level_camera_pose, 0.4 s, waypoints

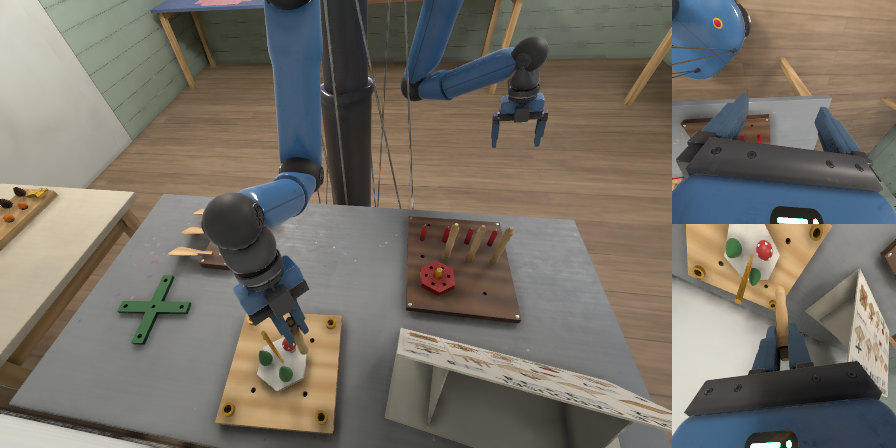R -111 503 207, 21 94 -27, 81 -1 59, 17. L 459 548 744, 15 98 -13, 94 -18 -30, 94. Base. Camera 721, -6 76 65, 100 8 0
R472626302521594473581499559017 L615637436515598487594482470094 B500500500

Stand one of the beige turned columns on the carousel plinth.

R445627292520594472581500559000
